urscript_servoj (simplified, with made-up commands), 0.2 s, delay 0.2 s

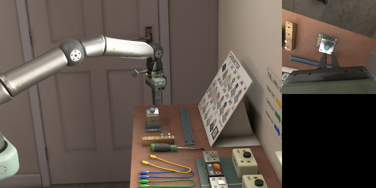R joints 4 66 0 41 0 74 9, 758 -48 106, 1 1 -100, 23 97 1, 15. Torso joints 579. Base. Camera -308 -1557 845, 51 78 -35, 82 -56 -5
servoj([0.0713, 1.1446, 0.0055, 0.7071, 0.0018, 1.2845, 0.1600])
rq_move(221)
set_torso([0.579])
set_base([0.000, 0.000, 0.0000])

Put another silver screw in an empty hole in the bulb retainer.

servoj([0.1275, 1.0402, -0.0386, 0.9042, 0.0396, 1.1984, 0.3148])
rq_move(212)
set_base([0.000, 0.000, -0.0001])
